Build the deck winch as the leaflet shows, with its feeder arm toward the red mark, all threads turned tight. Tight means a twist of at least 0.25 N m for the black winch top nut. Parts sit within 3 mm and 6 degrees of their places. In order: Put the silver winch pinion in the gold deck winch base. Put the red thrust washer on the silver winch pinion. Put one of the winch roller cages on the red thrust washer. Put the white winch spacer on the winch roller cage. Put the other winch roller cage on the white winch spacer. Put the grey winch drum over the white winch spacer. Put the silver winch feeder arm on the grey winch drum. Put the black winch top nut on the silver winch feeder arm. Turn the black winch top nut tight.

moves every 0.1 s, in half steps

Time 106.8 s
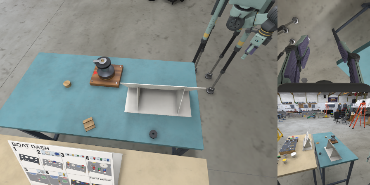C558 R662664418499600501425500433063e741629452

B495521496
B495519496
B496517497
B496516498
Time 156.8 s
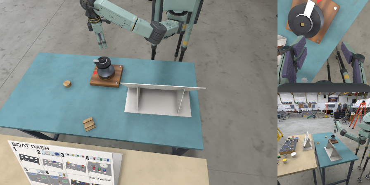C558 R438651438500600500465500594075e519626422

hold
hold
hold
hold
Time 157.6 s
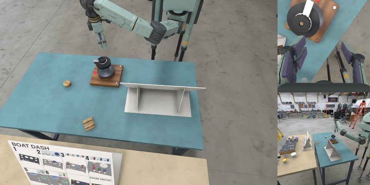C558 R438651438500600501465499594075e519626423

done
